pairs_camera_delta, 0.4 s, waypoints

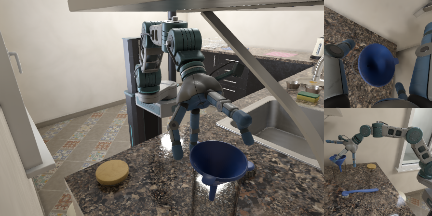R 110 77 431, 21 92 -32, -96 13 -25, 143, tips 0 -81 158, 124 0 138, 0 81 158, -124 0 138. Camera 450, -3 -91 -40

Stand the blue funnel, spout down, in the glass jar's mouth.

position x=-15 y=-58 z=+25 rotation rx=-8.1 ry=+1.1 rz=-1.8 grip=+14 thumb thumb_x=+0 thumb_y=-7 thumb_z=+0 index index_x=+0 index_y=+0 index_z=+0 middle middle_x=+0 middle_y=+8 middle_z=+0 ring ring_x=+0 ring_y=+0 ring_z=+0
